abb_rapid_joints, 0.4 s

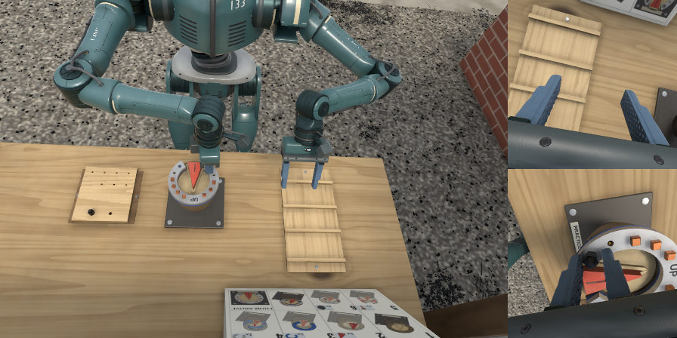R joints 85 14 -85 92 -96 95 -17, 440 1 160, 1 -1 -100, 100 8 1, 24. L joints 64 55 -60 118 -126 86 56, 504 236 189, 52 0 -86, 1 -100 1, 70. Torso joints 439. Base. Camera 896 26 913, -51 11 -85, 3 99 11
T_ROB_R: MoveAbsJ [84.6,14.1,-84.6,92.2,-95.8,94.7,-16.9], vmax, fine, tool0;
T_ROB_R: g_MoveTo 23.6;
T_ROB_L: MoveAbsJ [63.5,55.2,-59.7,118.4,-125.6,86.4,56.2], vmax, fine, tool0;
T_ROB_L: g_MoveTo 70.4;
Set_torso [439.2];
Set_base [0.0,0.0,0.0];

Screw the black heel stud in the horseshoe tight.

T_ROB_R: MoveAbsJ [85.7,14.4,-85.9,92.3,-94.6,93.5,-68.0], vmax, fine, tool0;
Set_base [0.1,0.0,0.0];
